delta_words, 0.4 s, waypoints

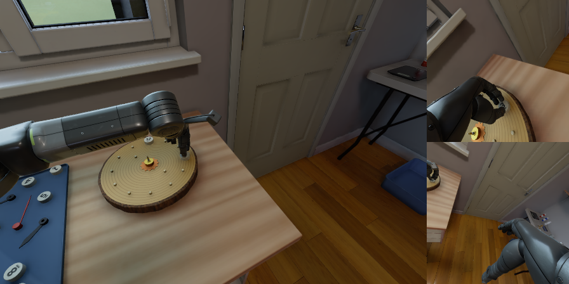R 388 103 95, 0 100 1, 5 -1 100, 96, tips 15 -12 123, 21 106 124, 4 106 125, -13 107 122, -28 104 102. L -93 400 427, 0 100 0, 7 0 -100, 10, tips 15 -34 125, 24 -59 126, 6 -59 126, -10 -41 66, -21 -39 60. Base. Head 3 29. Camera 464, -1 65 76, 100 1 0

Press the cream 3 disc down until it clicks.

R right 0 L down 11 close 1t500499500i500500500m500500499r500500500l500500500 B500500500 E500500
